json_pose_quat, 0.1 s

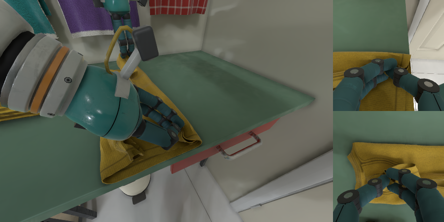R 583 1 947, 9 1 -100, -95 -30 -9, 0, tips 0 -6 146, 12 5 147, -12 5 146. L 314 -68 889, 11 -71 -70, -99 -14 -1, 0, tips 0 3 144, 12 4 142, -12 -7 146. Base. Head -15 42. Camera 189 -22 1043, 72 -19 -67, -26 -97 0
{"right": {"position": [0.583, 0.001, 0.947], "rotation": [0.032, -0.807, 0.589, -0.035], "gripper": 0.000, "thumb": [0.000, -0.006, 0.146], "index": [0.012, 0.005, 0.147], "middle": [-0.012, 0.005, 0.146]}, "left": {"position": [0.314, -0.068, 0.889], "rotation": [0.253, 0.695, -0.604, 0.297], "gripper": 0.000, "thumb": [0.000, 0.003, 0.144], "index": [0.012, 0.004, 0.142], "middle": [-0.012, -0.007, 0.146]}, "base": [0.000, 0.000, 0.000], "head": [-0.261, 0.733]}

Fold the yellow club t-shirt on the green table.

{"right": {"position": [0.589, -0.025, 0.952], "rotation": [0.027, -0.779, 0.626, -0.030], "thumb": [0.000, 0.016, 0.133], "index": [0.012, -0.013, 0.137], "middle": [-0.012, -0.012, 0.137]}, "left": {"thumb": [0.000, -0.014, 0.132], "index": [0.012, 0.012, 0.138], "middle": [-0.012, 0.009, 0.139]}}
